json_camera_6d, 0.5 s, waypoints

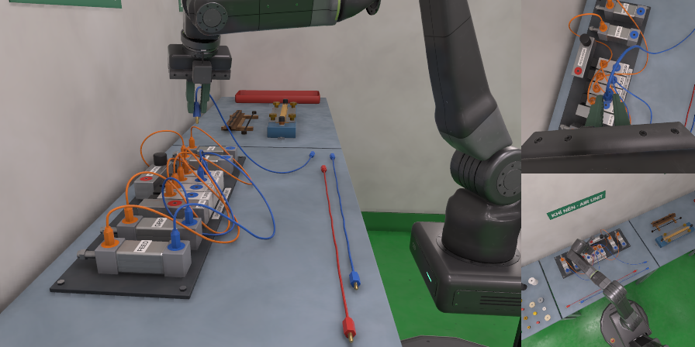R -126 -135 842, -15 73 67, 96 -5 26, 14. Base. Camera 1194, -1 -94 -34
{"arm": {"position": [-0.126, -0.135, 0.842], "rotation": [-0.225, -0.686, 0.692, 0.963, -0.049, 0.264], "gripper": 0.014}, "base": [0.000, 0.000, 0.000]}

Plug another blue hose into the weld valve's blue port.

{"arm": {"position": [-0.138, -0.047, 0.881], "rotation": [-0.262, -0.852, 0.453, 0.942, -0.124, 0.312], "gripper": 0.000}, "base": [0.000, 0.000, 0.000]}
